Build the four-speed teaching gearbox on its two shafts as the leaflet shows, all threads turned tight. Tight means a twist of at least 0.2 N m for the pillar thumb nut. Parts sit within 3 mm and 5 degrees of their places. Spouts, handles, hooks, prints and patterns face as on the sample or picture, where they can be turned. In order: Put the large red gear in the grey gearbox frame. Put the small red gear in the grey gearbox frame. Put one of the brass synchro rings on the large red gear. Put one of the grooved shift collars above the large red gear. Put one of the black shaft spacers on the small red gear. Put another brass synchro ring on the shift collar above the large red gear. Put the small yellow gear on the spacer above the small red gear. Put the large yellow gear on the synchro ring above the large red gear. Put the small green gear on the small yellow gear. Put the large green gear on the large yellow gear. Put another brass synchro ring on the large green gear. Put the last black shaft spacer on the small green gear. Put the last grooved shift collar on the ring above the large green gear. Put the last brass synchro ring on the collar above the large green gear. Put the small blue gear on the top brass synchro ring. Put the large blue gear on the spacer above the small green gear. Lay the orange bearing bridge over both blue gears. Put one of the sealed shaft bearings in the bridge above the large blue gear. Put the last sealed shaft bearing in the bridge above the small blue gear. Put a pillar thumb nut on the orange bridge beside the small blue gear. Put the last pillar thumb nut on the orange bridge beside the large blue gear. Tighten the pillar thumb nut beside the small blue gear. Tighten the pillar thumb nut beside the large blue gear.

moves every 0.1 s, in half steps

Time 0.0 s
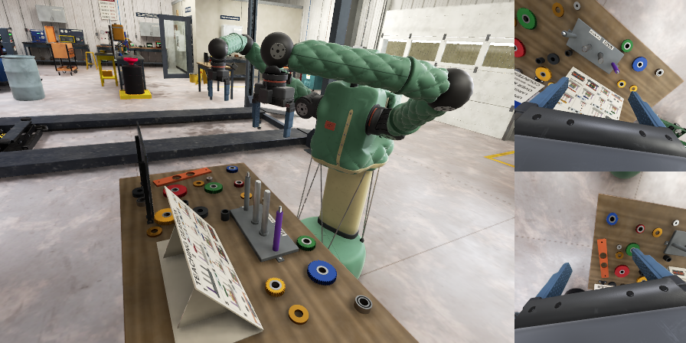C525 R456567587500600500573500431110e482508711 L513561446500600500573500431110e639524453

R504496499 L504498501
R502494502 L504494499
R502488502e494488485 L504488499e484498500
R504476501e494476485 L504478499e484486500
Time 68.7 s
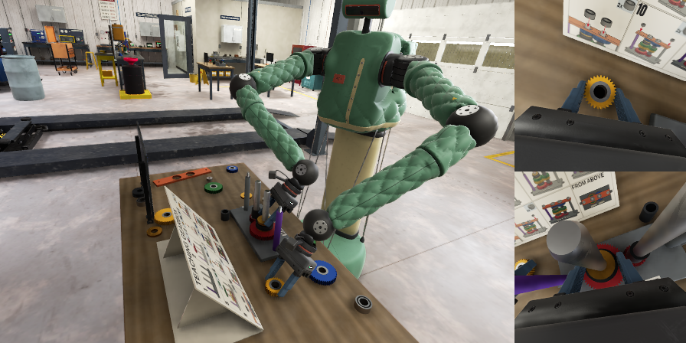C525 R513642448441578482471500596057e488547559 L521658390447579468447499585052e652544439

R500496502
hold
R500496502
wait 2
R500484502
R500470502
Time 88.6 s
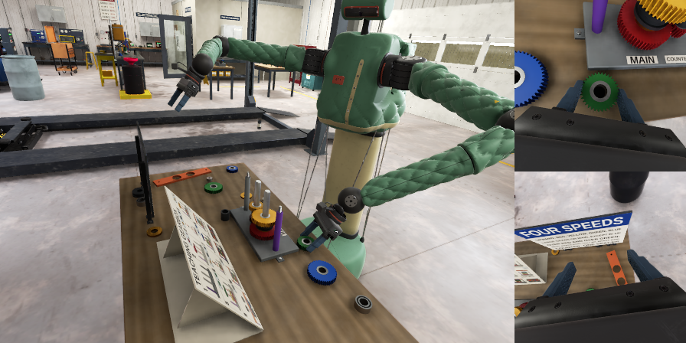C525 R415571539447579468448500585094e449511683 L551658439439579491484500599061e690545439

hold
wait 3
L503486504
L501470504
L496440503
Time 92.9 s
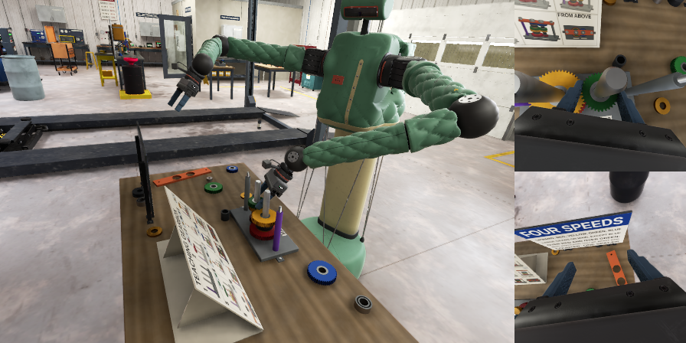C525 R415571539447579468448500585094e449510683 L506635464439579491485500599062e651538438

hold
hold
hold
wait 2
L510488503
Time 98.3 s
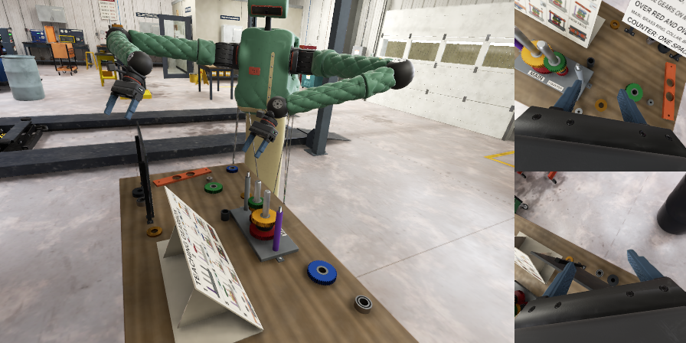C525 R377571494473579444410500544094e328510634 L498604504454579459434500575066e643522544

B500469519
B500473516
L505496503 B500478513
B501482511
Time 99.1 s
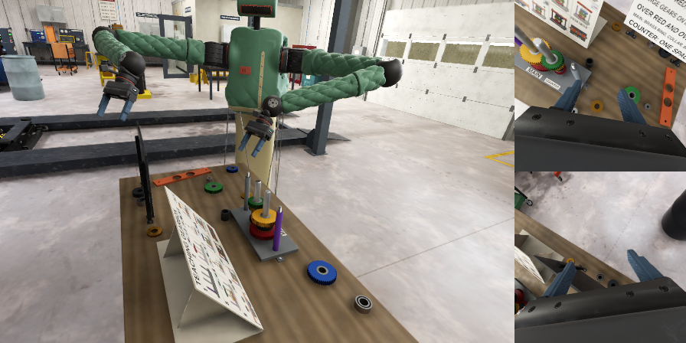C525 R374571488477579443407500538094e316510624 L495604506456579456429500570066e637522555

B503487514
B505478522
B507470530
B508464536
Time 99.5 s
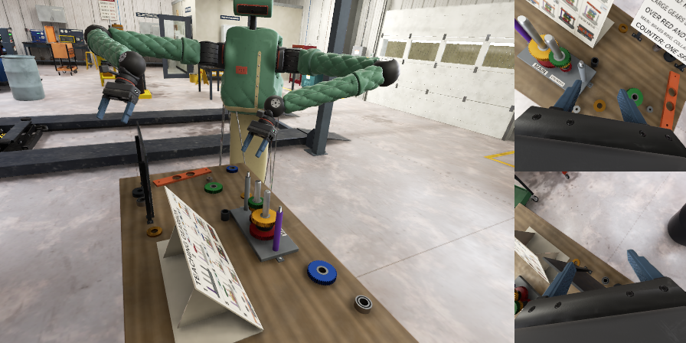C525 R380571478481579441405500530094e312510612 L498604504460579453424500565066e636522562

B509458542
B511453547
B512448552
B513445555
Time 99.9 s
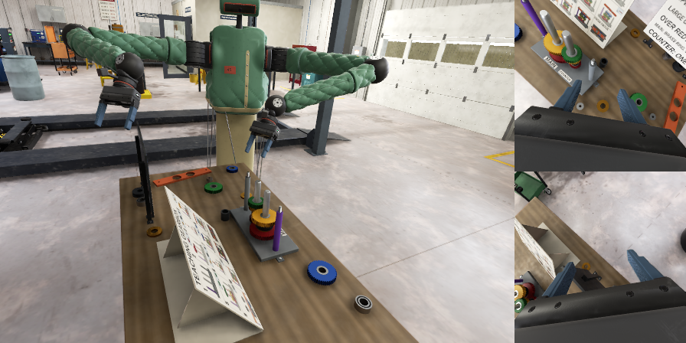C525 R390571460490579439401500517094e304510584 L504604503467579448415500553066e633522579

B514444557
B514445556
B513445555
B512448552
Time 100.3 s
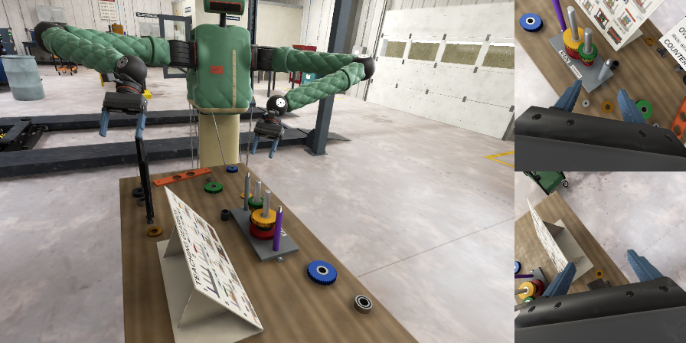C525 R403571443499579438400500502094e301510549 L510604502475579444408500540066e625522599

B511451549
B511455545
B509461539
B507469531
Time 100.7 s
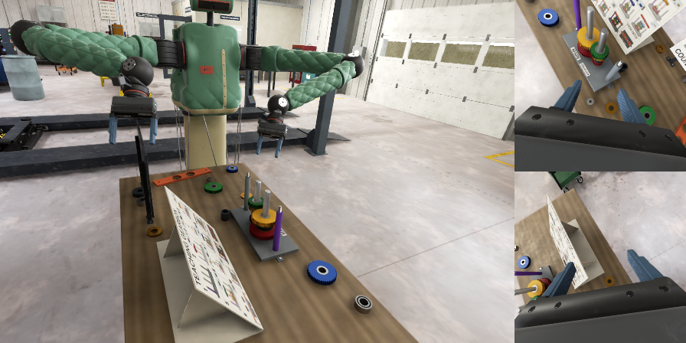C525 R419571428508579439401500488094e302510521 L515604502483579441404500527066e617522614

B505476525
B504483517
B502491509
hold
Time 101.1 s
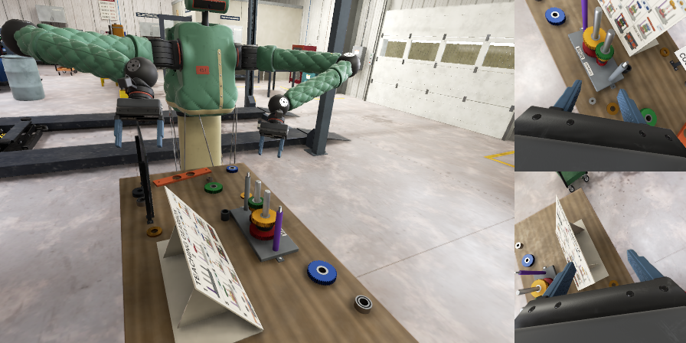C525 R424571425510579439401500483094e304510510 L517604503486579440403500523066e613522620

hold
hold
hold
hold
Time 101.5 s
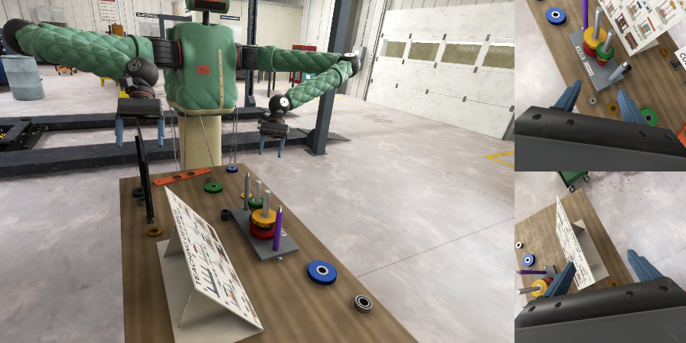C525 R424570425510579439401500483094e303510510 L518604503486579440403500523066e613522619

R500490502500496500480 L493496505500504500536
R503480504500490500500 L483494510500508500500
R505466505500482500500 L466490517500514500500
R505454505500472500500 L449488522500520500500
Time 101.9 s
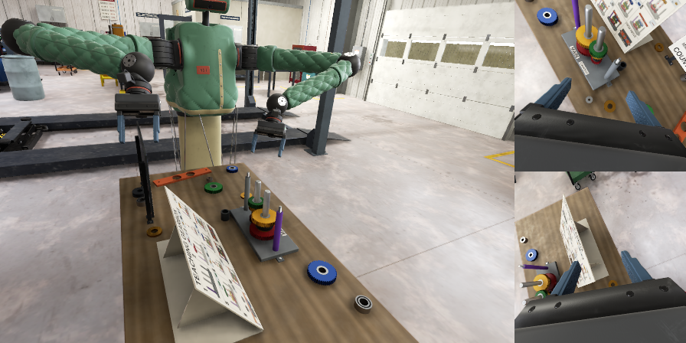C525 R425566425516579441403500474074e302509511 L513603505482579441405500530102e613521618

R497452507500466500500 L431486526500528500500e485484468
R487460508500462500500 L420486532500534500500e485478466
R473472510500462500500 L414486535500536500500e480478460
R465482511500462500500 L414490537500536500500e478478457
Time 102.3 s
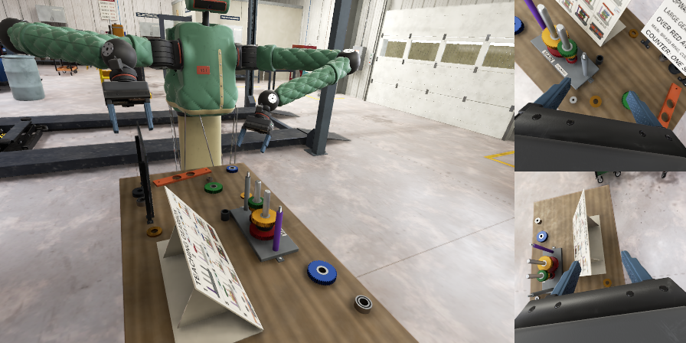C525 R421560426531579447414500449074e294509517 L495600511468579447415500552102e610518613

R461492512500462498500 L422502532500536502500e478484457
R462504514500462498500 L430522530500538502500e475496455
R470516514500462500500 L440546529500536500500e473506451
R479524511498460500500 L445560526500536500500e470506446
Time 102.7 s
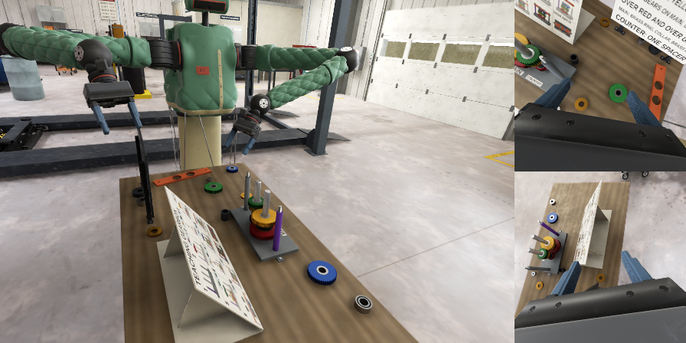C525 R413562428545579458432500427074e285513524 L481607517455579458431500573102e605516605

R485534510500462500500 L449568526500536500500e465510442
R490540512500462500500e501514496 L449570526500536500500e459506437
R494544511500462500500 L447570526500536500500
R495544509500462500500 L449566526500536500500
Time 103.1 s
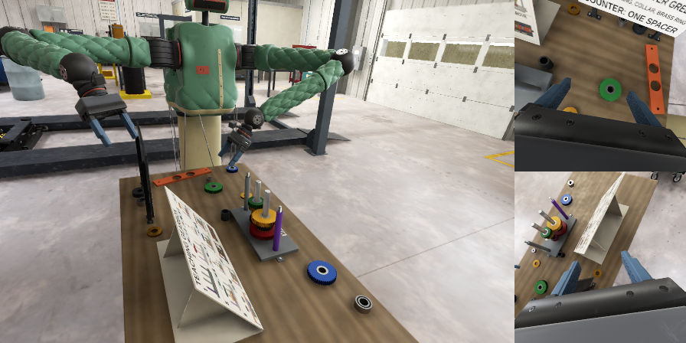C525 R411571430555579472455500411074e283516526 L470622522446579471453500588102e598518593

R497554510500462500500 L449572528500536500500e450524434
R501552510498462500500 L451568525500536500500e458544445
R503552510498462500500 L457568524500532500500
R503552510500462500500 L463564524500528500500
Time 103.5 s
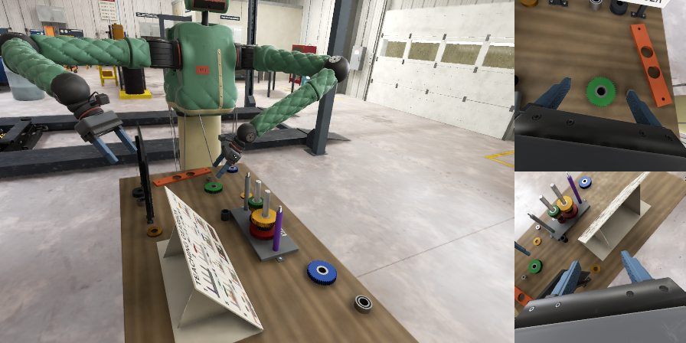C525 R411581431560578486478500403074e285520524 L461636526441579484474500597102e590525583

R504554512500460502500 L474560518500520500500
R501554510500460500500 L484550512500512500500
R501554510500462500500 L491536509
R499554510500464500500e540522466 L497520505e489526492
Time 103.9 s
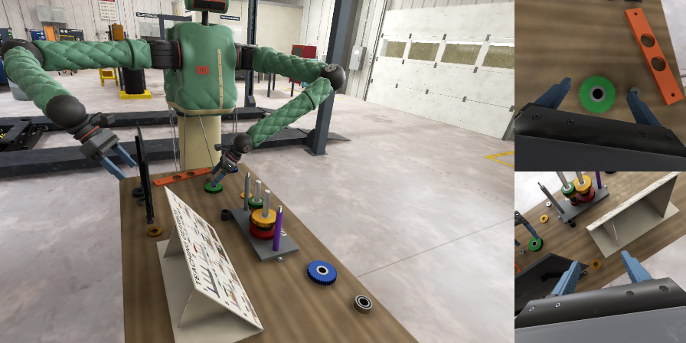C525 R411596432562578506510500400074e289525520 L457647528439579490484500599102e586533579

R501554510498462500500 L499510504e491518493
R499552508498462500500 Le495512497
R499554510500460502500
R497556508500462502500
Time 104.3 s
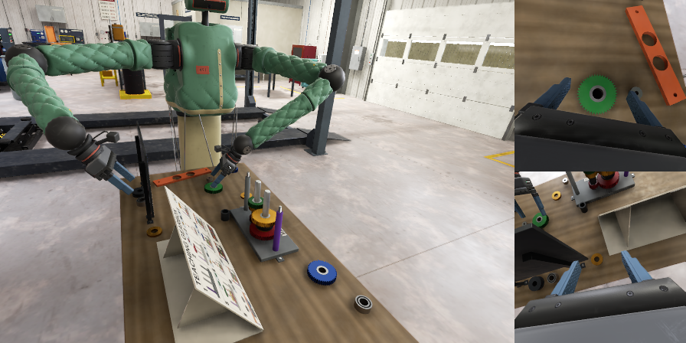C525 R411606434558579521534500406074e297529514 L457648528439579490484500599102e585534578

R499554508500462500500
R499552508500462500500
R499552510500462500500
R500552512498462500500
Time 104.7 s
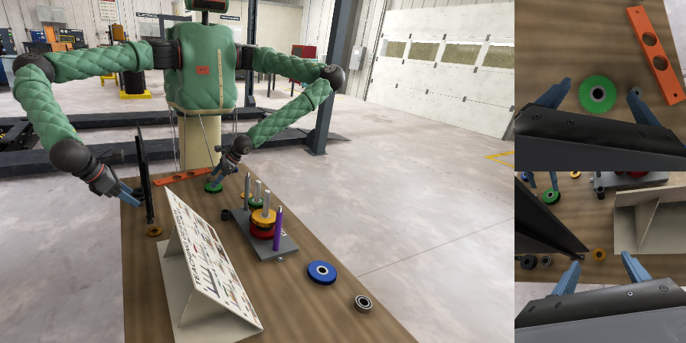C525 R410620435549578538562500421074e305535508 L457648528439579490484500599102e585534578

R502548514498462500500
R504546516500462502500
R509544519500462502500e568526468
R509544523500462500500e566524470
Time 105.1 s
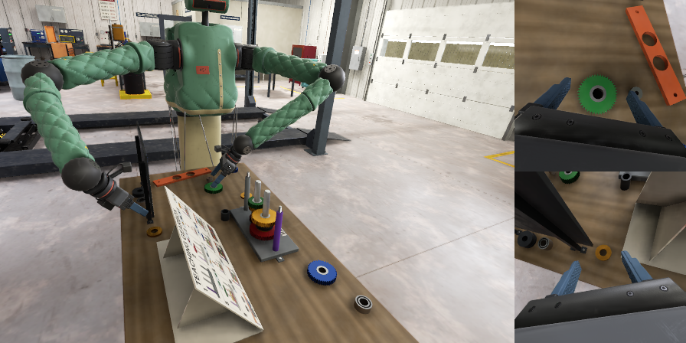C525 R412631438536578550581500442074e315540503 L457648528439579490484500599102e585534578

R514538526498464500500
R516534530498464502500
R521532533500464502500
R525534535500464500500
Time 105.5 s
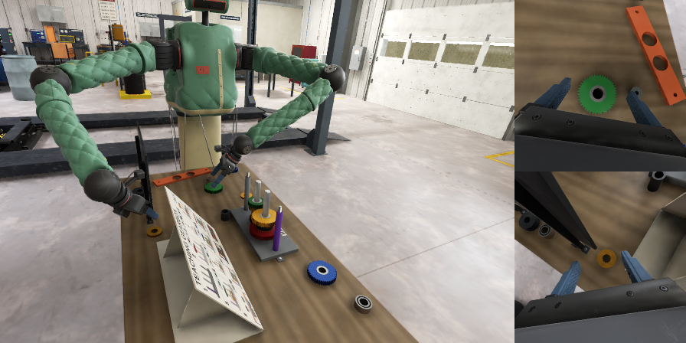C525 R415639444521579558594500465074e324544500 L457648528439579490484500599102e585534578

R520540529500472500500
R513542520500482500500
R506536511500492500500
R503522506
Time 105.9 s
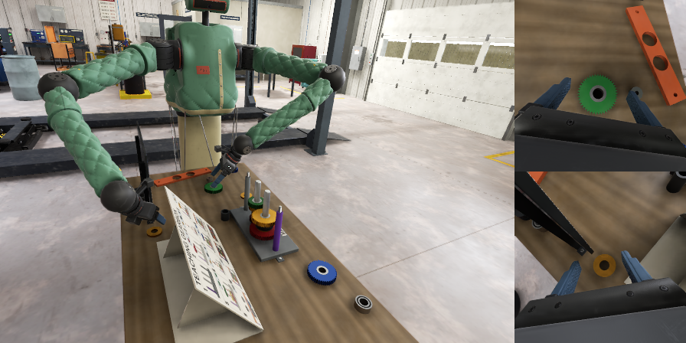C525 R418648447515578560597500477074e330548498 L457648528439579490484500599102e585534578

R501508504498500500500
R501500504
hold
hold
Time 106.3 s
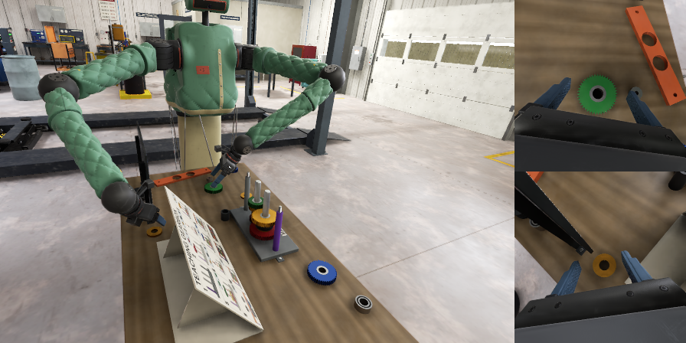C525 R418649447515579560597500477074e330549498 L457648528439579490484500599102e585534578

R502508502 L501508504
R505520503 L501522504
R505532505e539524490 L499534504
R503534504 L499536504
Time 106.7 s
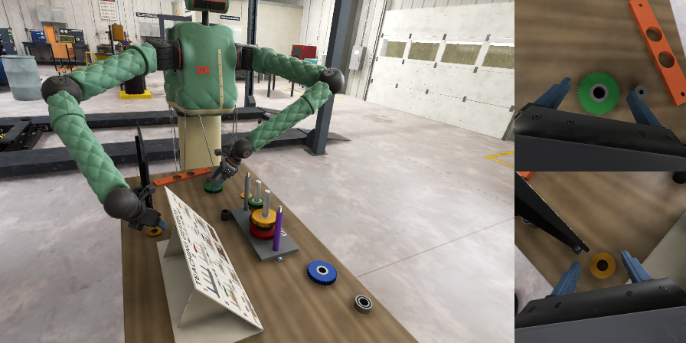C525 R419654448514579560597500477074e332551497 L457654528439579490484500599102e584537578

R503530504 L499532506
R500520502 L499522504e491526495
R501508504 L499510504e493520497
Le496514499
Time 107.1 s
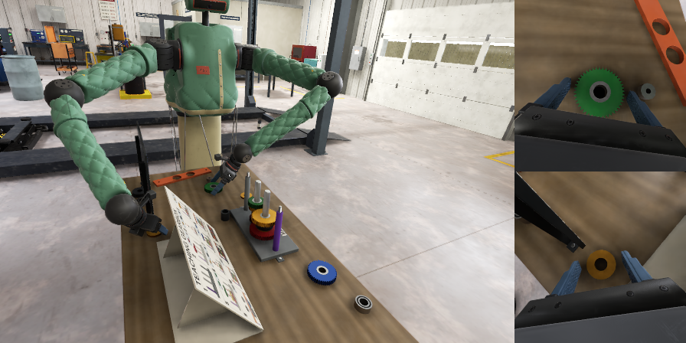C525 R418659448515579560597500477074e334554497 L457658528439579490484500599102e583541577

hold
R500496502500500502465 L501498504498500500465
L501498504
hold
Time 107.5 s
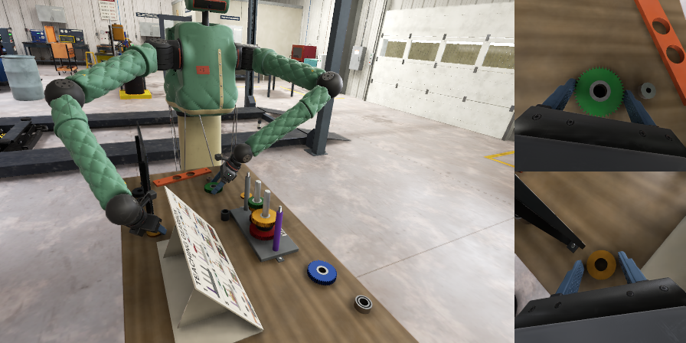C525 R418659448514579560597501477053e334553497 L457658528439579490484500599080e583541577

hold
L499496504500500500500
hold
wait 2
L499484504
